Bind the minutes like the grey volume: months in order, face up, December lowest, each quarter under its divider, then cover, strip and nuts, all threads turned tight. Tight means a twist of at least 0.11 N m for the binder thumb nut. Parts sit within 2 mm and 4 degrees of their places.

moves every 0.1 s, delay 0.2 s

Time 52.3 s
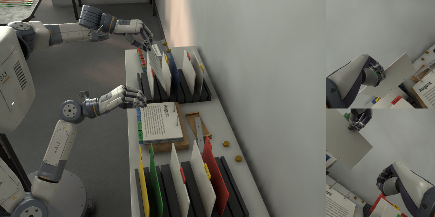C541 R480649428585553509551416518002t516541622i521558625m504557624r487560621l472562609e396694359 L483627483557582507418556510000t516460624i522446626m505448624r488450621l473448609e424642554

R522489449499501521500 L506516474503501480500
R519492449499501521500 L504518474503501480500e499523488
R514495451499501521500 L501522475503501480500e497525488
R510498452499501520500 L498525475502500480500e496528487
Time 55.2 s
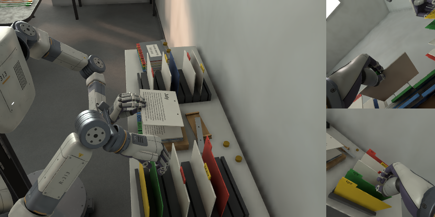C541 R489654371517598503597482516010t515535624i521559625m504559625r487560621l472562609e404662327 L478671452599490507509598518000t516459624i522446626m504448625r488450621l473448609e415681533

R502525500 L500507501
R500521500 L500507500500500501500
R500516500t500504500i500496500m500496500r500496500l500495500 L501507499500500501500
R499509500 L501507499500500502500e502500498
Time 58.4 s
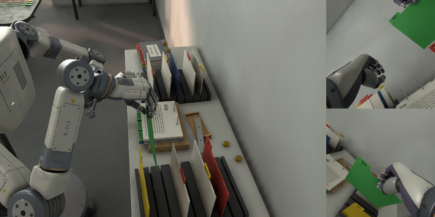C541 R484626398535594505589466530000t517543623i522554625m503552624r488549621l472552609e422651339 L480656461593535510465593509008t515464623i521442625m504441625r487440622l473438609e416673541

R506513542504501479500 L534483543495498518500
R505515542504501479500 L535485545495498518500e498467524
R503517541503501479500 L535488546496497519500e498467522
R501520539503501479500 L535491544496497519500e500471515
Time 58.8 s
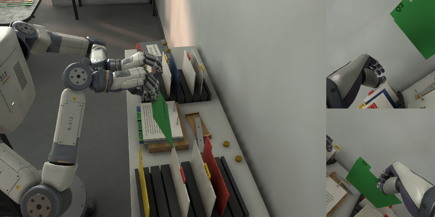C541 R488628416559580507576441528000t516543623i520555625m503552624r488549621l472552609e423660347 L494648476581557511442582503010t515466625i521441626m504441626r487440622l473438609e418661550

R498523537503501479500 L536494543495498519500e501475510
R494528535503501479500 L536496542495498519500e504478506
R489533533503501479500t501532482 L537499541495497519500e508481500
R485538531504501479500 L538502540495497518500e512483495
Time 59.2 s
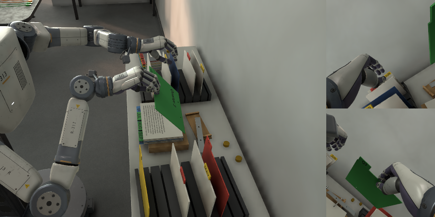C541 R489635432580560509556421525000t516543623i520555625m503552624r488549621l472552609e418674356 L508644494563577510423564497010t515466625i521441626m504441626r487440622l473438609e418649557

R481541528504501479500 L539505538495498518500
R479543526503501480500e457535517 L539508538496498518500
R482535521501501484500 L539511537496497518500
R487525515501501488500 L537514534496497517500
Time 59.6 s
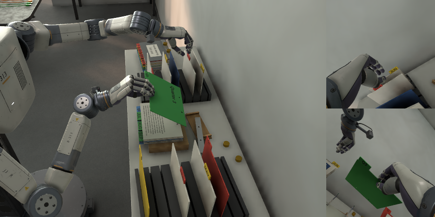C541 R485649445593534510532407520000t516543623i520555625m503552624r488549621l472552609e403692365 L523645510541591506409541491010t515466625i521441626m504441626r487440622l473438609e422642556

R494513507501500493500 L526517523497498512500
L513519512499499506500
L504514504501500502500
hold
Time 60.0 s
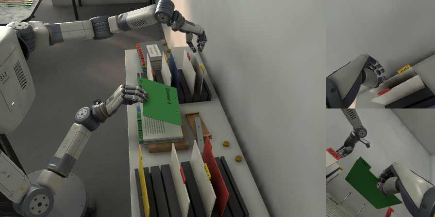C541 R479660452598518510516403519000t516543623i520555625m503552624r488549621l472552609e394698370 L536650523519598502403519486010t515466625i521441626m504441626r487440622l473438609e431636547

hold
hold
hold
hold
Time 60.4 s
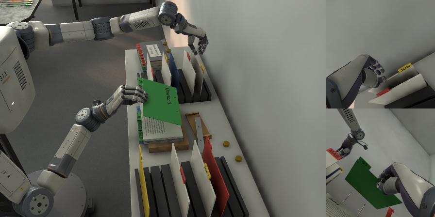C541 R479660452598517510515403519000t516543623i520555625m503552624r488549621l472552609e394698369 L537654524517598503402517486010t515466625i521441626m504441626r487440622l473438609e431637546

R498507499499500495500t500531482i499477488
R497515499499499491500
R497522498498498488500
R497522498498497487500
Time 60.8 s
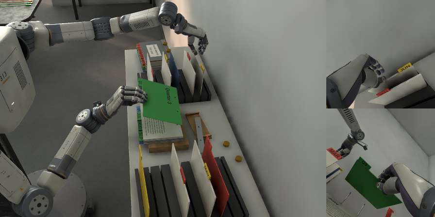C541 R479661452599513510511403520000t516543623i521555625m503552624r488549621l472552609e394698369 L537654524517598503403518486010t515466625i521441626m504441626r487440622l473438609e431637546

R497520499498497488500
R497517499499497490500
R499512499500499494500
R500508500500500497500 L500501500
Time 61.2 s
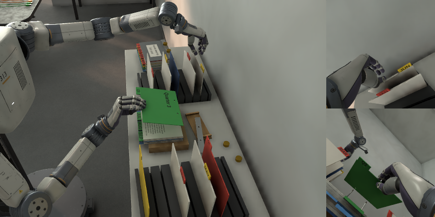C541 R478669451599497514494403522000t516542623i521554625m503552624r488549621l472552609e395696364 L537654524517598503403518486010t515466625i521441626m504441626r487440622l473438609e431637546

R500506500 L500510499
R500506500 L500520499
R500507501500500501500 L500525500
R500508501 L500524500
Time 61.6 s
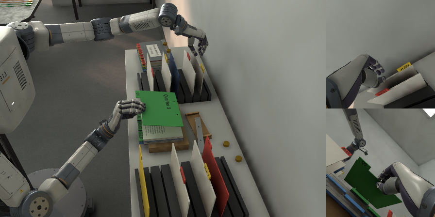C541 R477672451599493514490403522000t516542623i521554625m503552624r488549621l472552609e396696364 L537656523517598503402518486010t515466625i521441626m504441626r487440622l473438609e431638546

R500508500500500502500 L500520500
R500507498 L500516500t500494500i500506500m500505500r500506500l500504500
R500507499499500502500t499531483 L499509500
R500507500499500502500 Lt500494500i500506500m500506500r500506500l500504500
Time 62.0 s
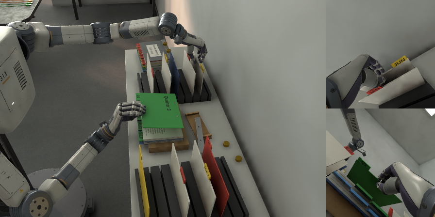C541 R477675451599495514492403522000t516542623i521554625m503552624r488549621l472552609e395696364 L537665523517598503403518486009t515465625i521441626m504441626r487440622l473438609e430642547

R500505501500500502500 Lt500499500i500504500r500506499l500505500
Lt502484494i499508497m500504498r501503499l500508500
Lt504469485i499515493m500507496r501505498
Lt506459476i498520489m501509494r501506497
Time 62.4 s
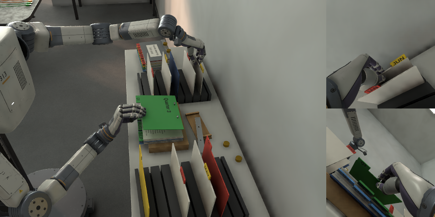C541 R477678451599497514494403523000t516542623i521554625m503552624r488549621l472552609e394697364 L537667523517598503403518486001t515463625i521446626m504446626r487446622l472444609e429644547

Lt505462477r501507497
R500501500500500501500t499517493i499488495m501497499r500498499 Lt505461478i497522489m501511494
R500504500499500503500t500501500i500499500m500499500r500499500 Lt505462478l501502499
R501505500499500503500t500498500i500502500m500502500r500502500l500502500
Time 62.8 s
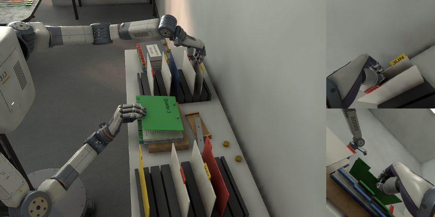C541 R478678451599497514494403523000t516542623i521554625m503552624r488549621l472552609e394697364 L537667523517598503402517487000t516459624i522447626m505446625r487446622l472448609e429644547

Rt500497500i500504500m499504500r500505500l500505500
R500501500t499495500i500506500m500508500r500512500l500510500
Rt499493500i500506500r500509500l500508500
R495502499i500503500r500507500l500507500 L500495500
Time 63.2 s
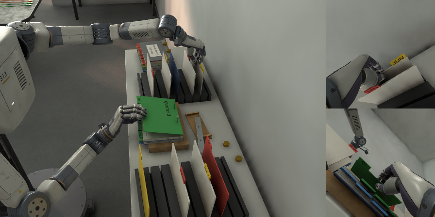C541 R478679451599501514497403523003t516538624i521557625m503555624r488552621l472555609e394697364 L537667523517598503402517487000t515460624i522447626m504447625r487446622l472448609e429644547

R489504498t499497500 L500486500
R478504497i500499500 L500472498
R467501496m501500501 L498461496500500498500
R466489495500501504500 L496453489501502495500e502482503
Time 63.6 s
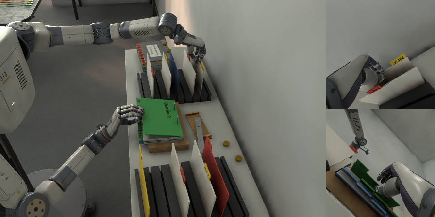C541 R473681451599500514497403523014t515532624i521561625m503560625r488561621l472563609e391698363 L537662523517598503402517487000t515460624i522447626m504447625r487446622l472448609e430642547

R477471494500501510500 L493452480503504491500
R496456491500502516500t501503500i500498500m500499500r500499500l500499500 L490453472505506488500
R515450488500502518500t501510497i500494498m500497498e502501505 L489454468506508487500
R528451484499502518500t500503499i500498499m500498499e521494505 L487458466505508486500
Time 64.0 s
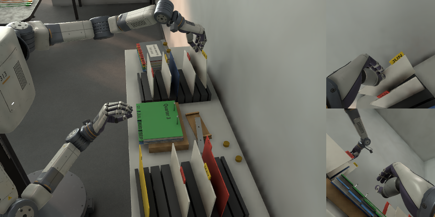C541 R464674449599510513506403523013t515532624i521561625m504560626r488561621l472563609e384700360 L535645518526597504404526491000t516459624i522446626m504447625r488449621l473450608e430637548

R534456477499502519500t501509497i499495498m500497499e535484499 L483462463505508484500i498524488m501509496
R535463471499501520500t500498501i500501501m500501501e541476490 L476474461505506483500
R536469464499502521500t501506498i500497499m500499499e543469481 L467486459504504482500
R535476459499502520500t501512496i500494498m500497499e539465475 L461499458503503482500
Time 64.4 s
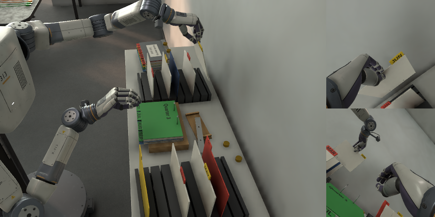C541 R475656441593535510532408522002t516540622i521556624m504558624r488560621l472562609e390698361 L530629504546588507411546504000t516459624i521446626m504447625r488449621l473450608e429635549

R535481456499502520500t499495502i500503501m500501501e532462471 L458508459503502483500
R534485455499502520500e526461471 L458513460503501483500
R535486454499502520500e522460472 L459515460503501483500
R536490454500502520500e519462475 L460517460503501483500t503463479i499525487m500509495r500502499
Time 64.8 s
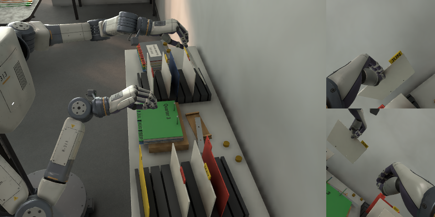C541 R488647424580559507556420522000t515542622i521556624m504557625r488560621l472562609e405684351 L514628488567574509426566509000t516459624i520446626m505448625r488450621l473450608e425641552

R537493454500502520500 L461519461503501483500
R537496456500502521500 L463522462503501482500
R537498458499502521500 L465526464503501482500
R538501459499502521500 L468532465502500482500e495535480
